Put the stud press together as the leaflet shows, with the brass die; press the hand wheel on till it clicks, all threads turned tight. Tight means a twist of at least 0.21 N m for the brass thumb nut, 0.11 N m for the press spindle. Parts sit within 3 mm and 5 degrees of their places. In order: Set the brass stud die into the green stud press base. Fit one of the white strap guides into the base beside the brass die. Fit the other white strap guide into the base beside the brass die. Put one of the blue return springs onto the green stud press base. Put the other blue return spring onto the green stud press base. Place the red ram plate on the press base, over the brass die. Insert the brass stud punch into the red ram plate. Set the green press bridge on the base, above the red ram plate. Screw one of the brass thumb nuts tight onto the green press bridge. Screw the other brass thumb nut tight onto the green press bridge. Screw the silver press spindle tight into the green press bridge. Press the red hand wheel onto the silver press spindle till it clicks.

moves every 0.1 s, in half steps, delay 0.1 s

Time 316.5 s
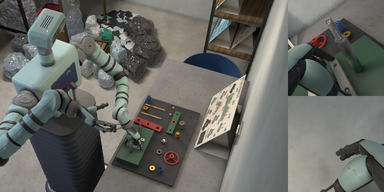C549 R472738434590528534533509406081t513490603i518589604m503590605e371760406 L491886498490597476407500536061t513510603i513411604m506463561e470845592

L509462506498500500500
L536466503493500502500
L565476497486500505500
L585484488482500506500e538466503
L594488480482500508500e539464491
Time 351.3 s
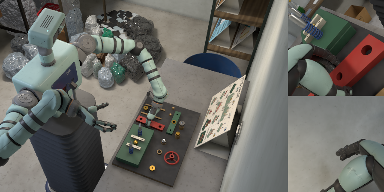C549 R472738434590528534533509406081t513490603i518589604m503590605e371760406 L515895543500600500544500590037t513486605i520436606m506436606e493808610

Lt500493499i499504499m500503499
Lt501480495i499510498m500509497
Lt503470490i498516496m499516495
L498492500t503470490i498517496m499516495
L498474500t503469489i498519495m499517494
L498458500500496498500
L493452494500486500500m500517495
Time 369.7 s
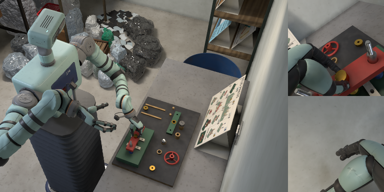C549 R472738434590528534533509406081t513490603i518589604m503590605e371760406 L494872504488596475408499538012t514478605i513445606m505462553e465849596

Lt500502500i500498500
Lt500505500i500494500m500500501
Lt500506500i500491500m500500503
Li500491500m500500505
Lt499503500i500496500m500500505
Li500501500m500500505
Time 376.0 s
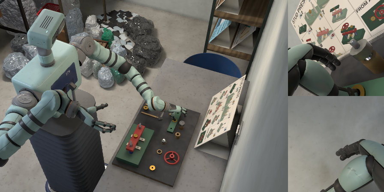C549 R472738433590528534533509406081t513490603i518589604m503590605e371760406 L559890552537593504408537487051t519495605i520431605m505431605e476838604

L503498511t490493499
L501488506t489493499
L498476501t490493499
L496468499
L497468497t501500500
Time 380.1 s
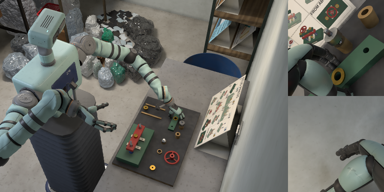C549 R472738434590528534533509406081t513490603i518589604m503590605e371759406 L552895551500600500408500538045t513489605i520432605m505432605e484825612

Lt500495500i500505500m500505500
Lt500496500i500505500m500505500
Lt500496500i500505500m500505500
Lt500496500i500501500m500501500
Lt500495499i500503499m500503499
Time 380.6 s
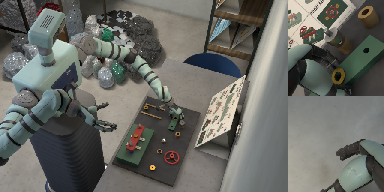C549 R473738434590528534533509406081t513490603i518589604m503590605e371759406 L552895551500600500408500538033t513484605i520438606m505438606e484825612

Lt501485496i500508498m500507497
Lt502476493i499513497m500513496
L498494501t502474492i499514497m499514495
L496476499t502474492i498514497
L493456496
L479438485
L462426470
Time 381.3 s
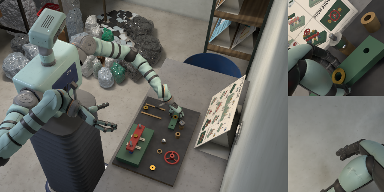C549 R473738434589528534533509406081t513490603i518589604m503590605e371759406 L551890550500600500407500538030t513482604i519439605m505439605e484824613

L450420461
L445418456e511478507
L443418455e513478499
L443418453e514482493
L442420453e516484485
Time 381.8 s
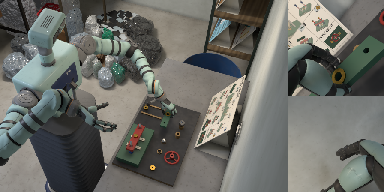C549 R472738434590528534533509406081t513490603i518589604m503590605e371759406 L536868538500600500407500538030t513482605i519439605m504439605e486818616

L438426452e518486478
L433434447e520490468
L427444443
L423460438
L421474435
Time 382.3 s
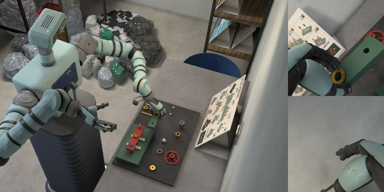C549 R473738434590528534533509406081t513490603i518589604m503590605e371760406 L520854525500600500407500538030t513482605i519439605m504439605e489817610

L419488435
L417496436
L420500439
L429506446500502502500
L453514466
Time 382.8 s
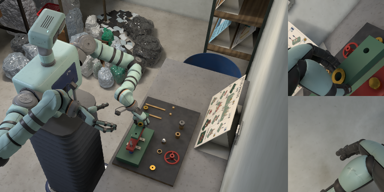C549 R472738434590528534533509406081t513490603i518589604m503590605e371759406 L498854507500600500408500538030t513482605i519439605m504439605e490823591

L477518486
L490510498
L497500503
hold
hold
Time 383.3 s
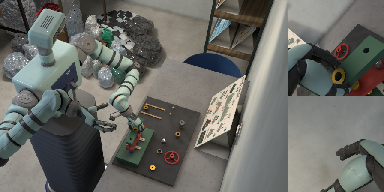C549 R472738434590528534533509406081t513490603i518589604m503590605e371760406 L493858504499600500408500539030t513482605i519439605m504439605e488827585

hold
L501494504500502502500
L501498504t501473491
L499502504
L499502504
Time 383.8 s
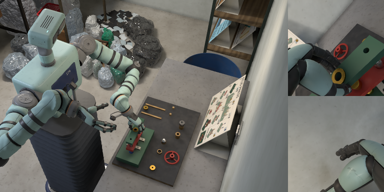C549 R472738434590528534533509406081t513490603i518589604m503590605e371760406 L494859504498600500408499539030t513482605i519439605m504439605e488827586

L500502502
hold
hold
hold
L497504503
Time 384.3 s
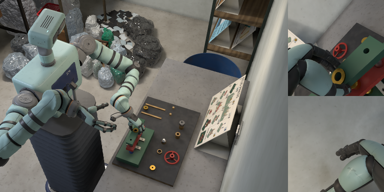C549 R472738434590528534533509406081t513490603i518589604m503590605e371760406 L494860504498600500408499539030t512482605i519439605m504439605e488827586

L497514503
L499514504
L499512504
L500508502
L498504501
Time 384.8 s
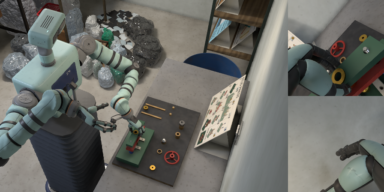C549 R472738434590528534533509406081t513490603i518589604m503590605e371760406 L494865504498600500408499539030t512482605i519439605m504439605e487829587

L498500501
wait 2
L497496503t501480494i499511497m501510497
Lt500493498i500504499m500503499
Lt500501500i500499500m500499500
Lt500501500m499499500
L500496502t500502500i500498500m500498500
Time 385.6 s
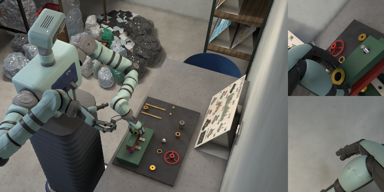C549 R472738434590528534533509406081t513490603i518589604m503590605e371760406 L494866504499600500408499539032t512483604i519438605m505438605e486830587

Lt500502500i500498500m500498500
Lt500506500i500494500m500495500
Lt500507500i500494500m500494500
Lt500505500
Lm501498500
L497494503
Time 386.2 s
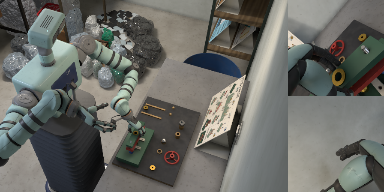C549 R472738434590528534533509406081t513490603i518589604m503590605e371760406 L494866504498600500408499539047t512491604i519431605m505431605e486829587

L499478504t501500500
L500462510498502500500i501500500
L504462534498506500500t500499500
L510470560500512500500e513470565
L513474581500516500500e509460591
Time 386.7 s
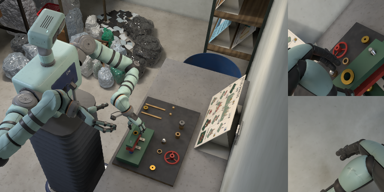C549 R472738433590528534533509406081t513490603i518589604m503590605e371760406 L495860509499600499410499543047t513491604i520431605m506431605e489825595

L516478596500516500500
L517484601500518500500
L517492601500518500500
L517506599502518499500
L516522595502520499500
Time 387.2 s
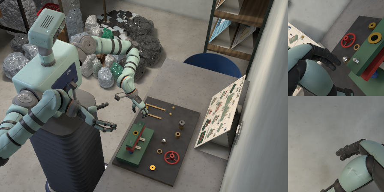C549 R472738434590528534533509406081t513490603i518589604m503590605e371760406 L499856532499600499417500556047t512490604i520431605m506431605e485815621

L514538588500520500500
L513548583500518500500
L514556579500518500500
L512560577500518500500
L511560575500516500500
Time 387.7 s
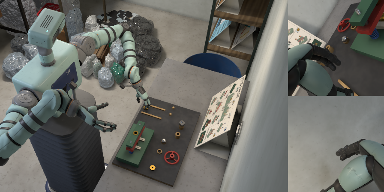C549 R472738434590528534533509406081t513490603i518589604m503590605e371760406 L503868556500600500429500570047t512490604i520431605m506431605e472802642

L510556570500514500500
L509544558500512500500
L507530541498510500500
L501514521
L499502506
